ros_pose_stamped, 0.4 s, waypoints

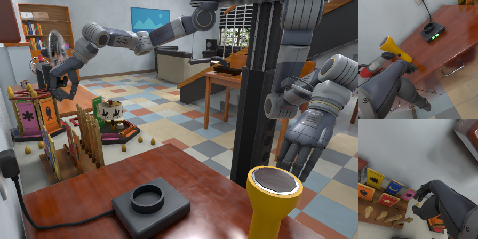R 676 -262 973, 7 -2 -100, 98 -18 7, 17, tips 15 31 124, 24 63 125, 6 63 125, -9 40 66, -22 39 59. L 351 379 894, 0 0 -100, -100 0 0, 96, tips 15 12 123, 21 -106 124, 4 -106 125, -13 -107 122, -28 -104 102. Base. Camera 829 547 1181, -59 -72 -37, -78 63 1
right_pose: {position: {x: 0.6764, y: -0.2624, z: 0.9734}, orientation: {x: 0.768, y: 0.640, z: 0.019, w: 0.029}}
right_gripper: {position: 0.0172}
right_thumb: {thumb_x: 0.0148, thumb_y: 0.0307, thumb_z: 0.1240}
right_index: {index_x: 0.0241, index_y: 0.0626, index_z: 0.1250}
right_middle: {middle_x: 0.0065, middle_y: 0.0634, middle_z: 0.1255}
right_ring: {ring_x: -0.0095, ring_y: 0.0399, ring_z: 0.0660}
right_little: {little_x: -0.0216, little_y: 0.0394, little_z: 0.0594}
left_pose: {position: {x: 0.3506, y: 0.3791, z: 0.8937}, orientation: {x: 0.707, y: -0.707, z: -0.001, w: 0.001}}
left_gripper: {position: 0.0960}
left_thumb: {thumb_x: 0.0151, thumb_y: 0.0120, thumb_z: 0.1231}
left_index: {index_x: 0.0211, index_y: -0.1057, index_z: 0.1242}
left_middle: {middle_x: 0.0040, middle_y: -0.1062, middle_z: 0.1253}
left_ring: {ring_x: -0.0125, ring_y: -0.1069, ring_z: 0.1215}
left_little: {little_x: -0.0281, little_y: -0.1044, little_z: 0.1022}
base: {forward: 0.0000, left: 0.0000, turn_left: 0.000}

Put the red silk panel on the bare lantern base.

right_pose: {position: {x: 0.7011, y: -0.1987, z: 0.9302}, orientation: {x: 0.708, y: 0.705, z: 0.024, w: 0.026}}
right_gripper: {position: 0.0170}
right_thumb: {thumb_x: 0.0149, thumb_y: 0.0305, thumb_z: 0.1240}
right_index: {index_x: 0.0241, index_y: 0.0627, index_z: 0.1250}
right_middle: {middle_x: 0.0065, middle_y: 0.0633, middle_z: 0.1255}
right_ring: {ring_x: -0.0095, ring_y: 0.0399, ring_z: 0.0661}
right_little: {little_x: -0.0214, little_y: 0.0394, little_z: 0.0595}
left_pose: {position: {x: 0.3506, y: 0.3792, z: 0.8935}, orientation: {x: 0.707, y: -0.707, z: -0.001, w: 0.001}}
base: {forward: 0.0000, left: -0.0002, turn_left: 0.000}
